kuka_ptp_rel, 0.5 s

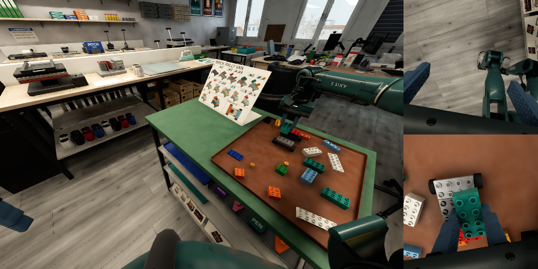R joints 110 60 -118 66 -77 86 56, 513 -491 953, -1 0 -100, 80 60 -1, 30. L joints 135 89 -110 137 109 -106 50, 271 331 1023, 1 0 -100, 1 -100 0, 110. Torso joints 355. Base. Head -13 38. Camera 113 -19 1295, 77 -17 -62, -22 -98 0

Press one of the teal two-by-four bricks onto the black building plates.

R: PTP_REL {A1 -2.22, A2 -1.08, A3 -0.45, A4 -5.19, A5 0.96, A6 -1.16, A7 0.39}
R: GRIP(0.0)
